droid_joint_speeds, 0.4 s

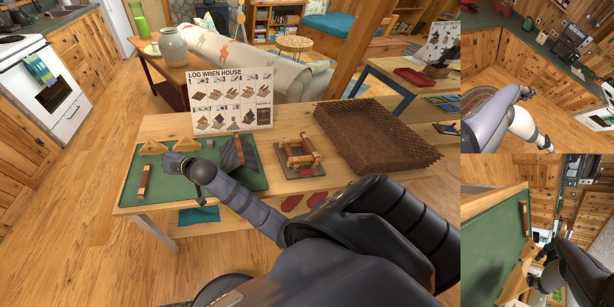R joints 9 10 -23 119 -1 -60 -52, 576 -147 113, 73 -38 -57, 48 88 2, 19, tips 15 23 124, 15 70 125, 6 43 74, -10 40 66, -21 39 60. L joints -37 100 77 129 63 -104 160, 485 385 506, 89 -7 -45, 6 -96 28, 96, tips 15 12 123, 21 -106 124, 4 -106 125, -13 -107 122, -28 -104 102. Torso joints 709. Base. Head -36 48. Camera 133 -75 621, 53 -37 -76, -58 -81 -1

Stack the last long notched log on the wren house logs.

[0.55, -0.11, -0.73, -0.71, -0.48, 0.08, 0.79, 0.80, 0.000, 0.000, 0.000, 0.000, 0.000, 0.000, 0.000, 0.000, 0.000, 0.000, 0.000, 0.000, 0.000, 0.000, 0.000, 0.00, 0.00, 0.00, 0.00, 0.00, 0.00, 0.00, 0.00, 0.000, 0.000, 0.000, 0.000, 0.000, 0.000, 0.000, 0.000, 0.000, 0.000, 0.000, 0.000, 0.000, 0.000, 0.000, 0.000, 0.000, 0.000, 0.000, 0.00, 0.00]
